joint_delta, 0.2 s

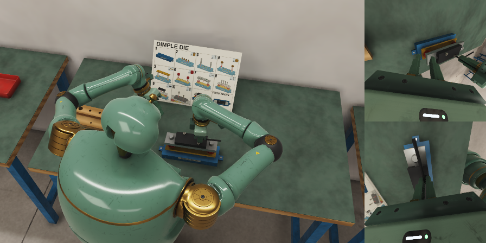R joints 89 23 -93 103 117 -104 0, 426 -62 158, 0 0 -100, -93 -38 0, 5. L joints 55 46 -49 107 117 -100 -100, 450 155 174, 0 -50 -87, 0 -87 50, 24. Torso joints 390. Base. Camera -340 -391 1352, 54 29 -79, 48 -88 0

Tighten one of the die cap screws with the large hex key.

R511500485502500517588495 B500500500
